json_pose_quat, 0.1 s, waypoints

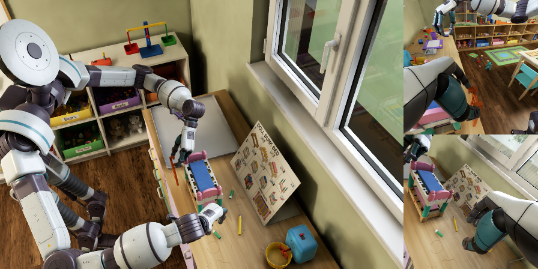R 777 -334 274, 8 13 -99, 56 81 15, 40, tips 22 28 153, 33 88 154, 9 88 154. L 584 42 227, -49 -20 -85, -37 93 -1, 33, tips 22 -21 153, 21 -93 155, 9 -56 79. Base. Camera 843 -1106 1564, -8 70 -71, 100 6 -5
{"right": {"position": [0.777, -0.334, 0.274], "rotation": [0.020, 0.298, 0.951, 0.074], "gripper": 0.040, "thumb": [0.022, 0.028, 0.153], "index": [0.033, 0.088, 0.154], "middle": [0.009, 0.088, 0.154]}, "left": {"position": [0.584, 0.042, 0.227], "rotation": [0.270, 0.181, -0.944, 0.056], "gripper": 0.033, "thumb": [0.022, -0.021, 0.153], "index": [0.021, -0.093, 0.155], "middle": [0.009, -0.056, 0.079]}, "base": [0.000, 0.000, 0.000]}

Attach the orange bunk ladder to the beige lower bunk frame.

{"right": {"rotation": [0.018, 0.298, 0.952, 0.073]}, "left": {"position": [0.594, 0.019, 0.222], "rotation": [0.261, 0.196, -0.943, 0.059], "gripper": 0.018, "thumb": [0.023, -0.040, 0.150], "index": [0.024, -0.076, 0.152]}, "base": [0.000, -0.001, -0.001]}
